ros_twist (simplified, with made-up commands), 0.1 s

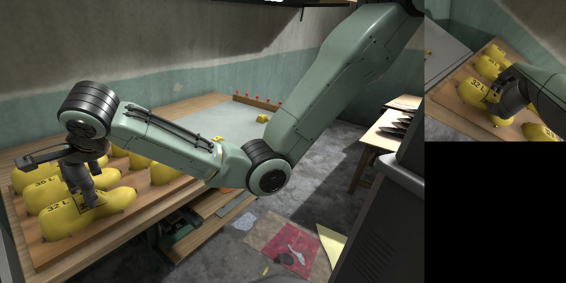R 204 595 82, -3 -1 -100, 89 46 -3, 30, tips 19 29 149, 30 76 150, 8 79 150, -13 51 68. Base. Camera -256 448 444, 83 -28 -48, -31 -95 2

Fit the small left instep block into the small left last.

twist: {linear: {x: 0.000, y: -0.001, z: -0.006}, angular: {x: 0.00, y: 0.00, z: 0.00}}
gripper: {position: 0.015}
thumb: {thumb_x: 0.000, thumb_y: 0.000, thumb_z: 0.000}
index: {index_x: 0.000, index_y: 0.000, index_z: 0.000}
middle: {middle_x: 0.000, middle_y: 0.000, middle_z: 0.000}
ring: {ring_x: 0.000, ring_y: 0.000, ring_z: 0.000}
cmd_vel: {linear: {x: 0.000, y: 0.000}, angular: {z: 0.00}}
